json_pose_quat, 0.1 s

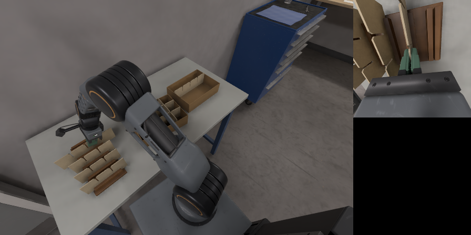R 503 215 71, -4 33 -94, 99 11 0, 2. Base. Camera 0 122 698, 49 -36 -79, -59 -81 0
{"arm": {"position": [0.503, 0.215, 0.071], "rotation": [0.125, -0.657, -0.735, -0.111], "gripper": 0.002}, "base": [0.000, 0.000, 0.000]}

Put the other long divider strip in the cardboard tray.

{"arm": {"position": [0.503, 0.215, 0.082], "rotation": [0.126, -0.657, -0.735, -0.111], "gripper": 0.000}}
